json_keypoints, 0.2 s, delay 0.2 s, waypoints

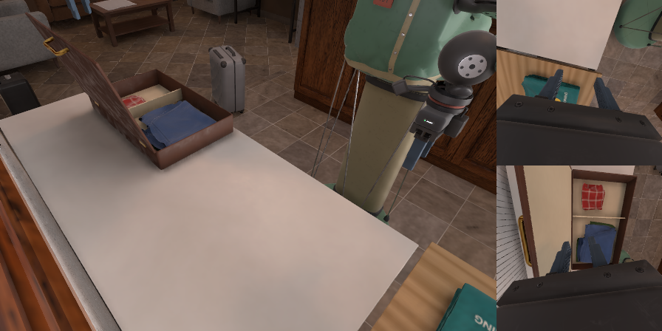R 820 -682 462, -10 -22 -97, -95 -26 15, 33. L 551 294 330, 7 0 -100, -100 1 -7, 59. Base. Camera 1146 394 736, -52 -53 -67, -72 69 1
{"right": {"points": [831.9, -655.6, 578.8, 845.6, -675.3, 458.3, 795.2, -689.2, 466.5]}, "left": {"points": [541.9, 294.7, 449.3, 511.5, 294.6, 326.8, 589.8, 294.1, 332.5]}, "base": [0.0, 0.0, 0.000]}

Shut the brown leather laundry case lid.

{"right": {"points": [901.8, -612.8, 607.0, 907.1, -645.1, 488.9, 858.1, -647.6, 498.0]}, "left": {"points": [542.6, 295.7, 449.7, 511.0, 295.4, 327.5, 589.4, 294.9, 332.5]}}
